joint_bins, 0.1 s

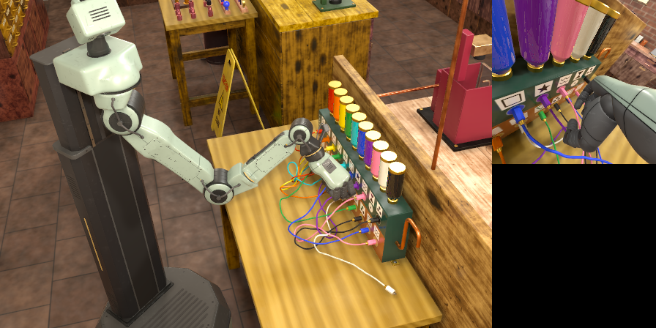R joints -40 33 99 -18 -103 45, 604 386 159, -5 22 -97, 98 -17 -9, 14, tips 22 33 129, 23 80 131, 8 52 90, -14 49 80. Torso joints 568. Base. Camera 1251 -811 1331, -52 60 -61, 78 62 -6

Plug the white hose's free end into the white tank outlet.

133 129 126 135 129 112 30 128 128 128 128 128 128 128 128 128 128 128 128 128 128 128 128
